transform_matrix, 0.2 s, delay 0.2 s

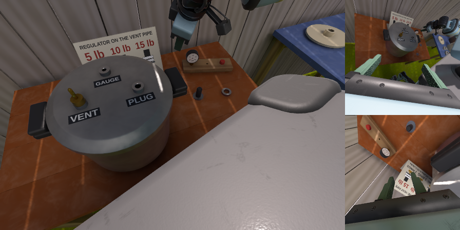R 528 -327 256, 44 -16 -88, -47 80 -38, 44. L 273 239 478, 45 -62 -65, -59 -75 31, 110. Base. Head -36 57. Camera 183 -41 539, 44 -32 -84, -59 -81 0
right matrix: -0.766 -0.471 0.438 0.528 -0.583 0.796 -0.164 -0.327 -0.271 -0.381 -0.884 0.256; gripper: 0.044
left matrix: 0.674 -0.589 0.445 0.273 -0.243 -0.747 -0.619 0.239 0.697 0.309 -0.647 0.478; gripper: 0.110
base: 0.000 0.000 0.000
head: -0.633 1.001

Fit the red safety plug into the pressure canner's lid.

right matrix: -0.260 -0.826 0.500 0.535 -0.963 0.188 -0.191 -0.416 0.064 -0.531 -0.845 0.219
left matrix: 0.675 -0.589 0.445 0.273 -0.244 -0.747 -0.619 0.239 0.697 0.309 -0.648 0.478
head: -0.631 1.001
